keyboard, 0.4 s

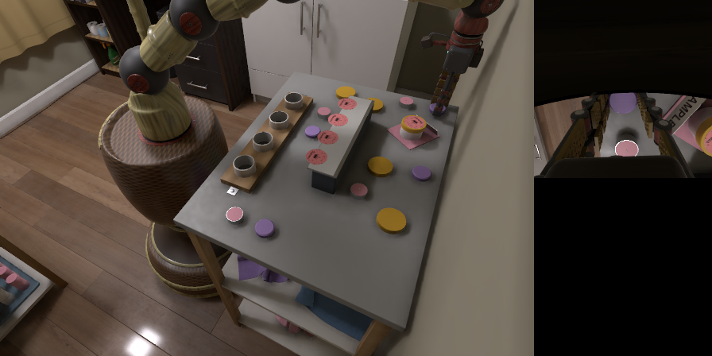R 441 575 730, 1 100 0, -47 1 -88, 41. Base. Camera 601, -6 76 65, 100 7 0

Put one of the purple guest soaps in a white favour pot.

> a16 r37 w2 x6
